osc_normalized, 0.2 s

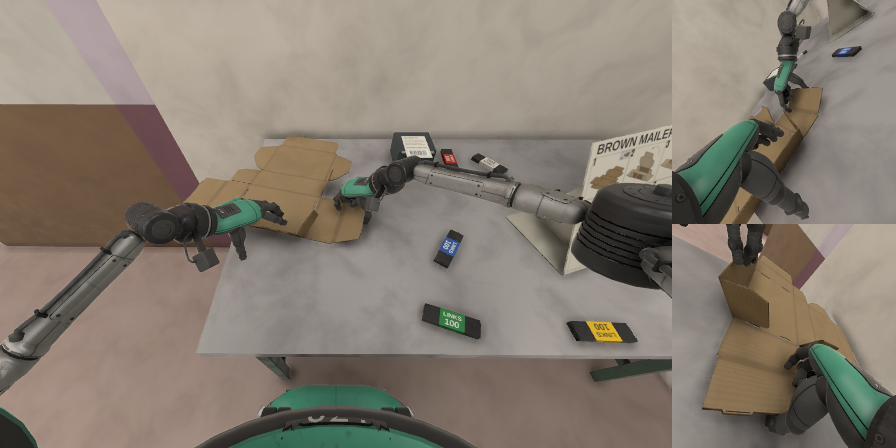R 575 -44 794, 2 2 -100, 56 83 3, 48, tips 13 4 123, 15 89 124, 6 44 74, -10 40 66, -22 39 60. L 448 165 859, 16 -15 -98, -70 68 -21, 96, tips 15 12 123, 21 -105 124, 4 -105 125, -12 -104 122, -28 -100 105. Base. Head 0 46. Camera 117 -1 1319, 63 0 -78, 0 -100 0

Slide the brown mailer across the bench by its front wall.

[0.000, 0.000, 0.000, 0.000, 0.000, 0.000, 0.08, 0.000, 0.000, 0.000, 0.000, 0.000, 0.000, 0.000, 0.000, 0.000, 0.000, 0.000, 0.000, 0.000, 0.000, 0.000, 0.059, 0.099, 0.024, -0.030, -0.053, 0.139, -0.68, 0.000, -0.065, 0.003, 0.000, 0.059, 0.002, 0.000, 0.060, 0.000, 0.001, 0.064, 0.000, 0.000, 0.010, 0.017, 0.000, 0.000, 0.000, 0.000, 0.000]
